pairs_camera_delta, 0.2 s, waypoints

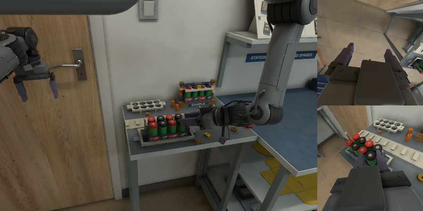R 105 54 747, -79 11 60, 52 -41 75, 37. L -444 -36 717, -2 87 49, 95 -13 27, 94. Base. Camera 507, 2 -87 -49

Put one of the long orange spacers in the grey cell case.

R: position x=+14 y=-25 z=-12 rotation rx=-1.6 ry=+1.9 rz=-0.8 grip=-8 | L: position x=+0 y=+0 z=+0 | base forward=+0 left=+0 turn_left=+0.0
